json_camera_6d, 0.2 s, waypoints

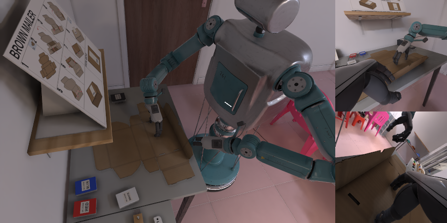R -68 82 1014, -18 71 68, 40 68 -61, 79, tips 15 0 125, 20 96 125, 4 93 125. L 162 131 896, -15 10 98, 99 0 15, 33, tips 15 -23 125, 21 -71 125, 4 -71 125. Base. Camera 822, 9 -67 -73
{"right": {"position": [-0.068, 0.082, 1.014], "rotation": [0.898, -0.162, 0.410, 0.402, 0.682, -0.611], "gripper": 0.079, "thumb": [0.015, 0.000, 0.125], "index": [0.020, 0.096, 0.125], "middle": [0.004, 0.093, 0.125]}, "left": {"position": [0.162, 0.131, 0.896], "rotation": [-0.017, -0.995, 0.099, 0.988, -0.002, 0.151], "gripper": 0.033, "thumb": [0.015, -0.023, 0.125], "index": [0.021, -0.071, 0.125], "middle": [0.004, -0.071, 0.125]}, "base": [0.000, 0.000, 0.000]}

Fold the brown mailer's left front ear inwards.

{"right": {"position": [-0.069, 0.090, 1.028], "rotation": [0.898, -0.170, 0.406, 0.400, 0.702, -0.589], "gripper": 0.078, "thumb": [0.015, -0.001, 0.125], "index": [0.021, 0.094, 0.126], "middle": [0.004, 0.092, 0.125]}, "left": {"position": [0.180, 0.159, 0.912], "rotation": [-0.024, -0.997, 0.078, 0.991, -0.013, 0.131], "gripper": 0.033, "thumb": [0.015, -0.023, 0.125], "index": [0.021, -0.072, 0.125], "middle": [0.004, -0.072, 0.125]}, "base": [0.000, 0.000, 0.000]}
